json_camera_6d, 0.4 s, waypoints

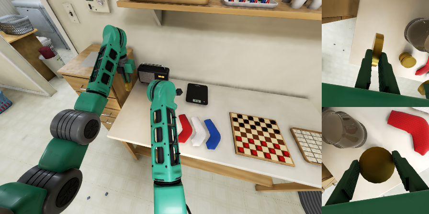R 28 9 620, 11 24 97, 75 61 -23, 66. L -195 -146 678, 0 60 80, 99 14 -10, 14. Base. Camera 697, 0 -60 -80
{"right": {"position": [0.028, 0.009, 0.620], "rotation": [0.649, -0.752, 0.114, 0.753, 0.615, -0.234], "gripper": 0.066}, "left": {"position": [-0.195, -0.146, 0.678], "rotation": [0.168, -0.789, 0.591, 0.986, 0.135, -0.100], "gripper": 0.014}, "base": [0.000, 0.000, 0.000]}

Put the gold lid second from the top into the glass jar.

{"right": {"position": [0.057, -0.031, 0.550], "rotation": [0.834, -0.478, 0.275, 0.535, 0.824, -0.189], "gripper": 0.057}, "left": {"position": [-0.193, -0.146, 0.678], "rotation": [0.168, -0.789, 0.591, 0.986, 0.135, -0.100], "gripper": 0.000}, "base": [0.000, 0.000, 0.000]}
